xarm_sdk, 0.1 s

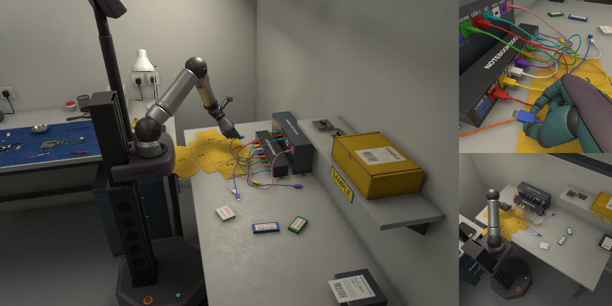R 506 259 910, 56 2 -83, 4 -100 0, 5, tips 16 32 124, 16 61 125, 7 44 65, -10 42 58, -21 41 53. Base. Camera 205 -1341 1819, 13 84 -53, 98 -17 -4
arm.set_servo_cartesian([505.9, 258.7, 909.9, 179.8, -33.8, 2.6])
arm.set_gripper_position(45)
arm.move_thumb(16.3, 32.4, 124.5)
arm.move_index(15.8, 60.5, 124.9)
arm.move_middle(6.9, 44.5, 64.8)
arm.move_ring(-10.2, 42.3, 58.1)
arm.move_little(-21.3, 40.7, 52.9)
base.move(0.0, 0.0, 0.0)

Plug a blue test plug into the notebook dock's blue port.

arm.set_servo_cartesian([509.1, 260.0, 906.9, 179.9, -34.0, 0.4])
arm.set_gripper_position(0)
arm.move_thumb(16.9, 38.1, 123.1)
arm.move_index(16.7, 54.5, 123.2)
arm.move_middle(6.9, 44.5, 65.0)
arm.move_ring(-10.3, 42.4, 57.5)
arm.move_little(-21.3, 40.8, 52.5)
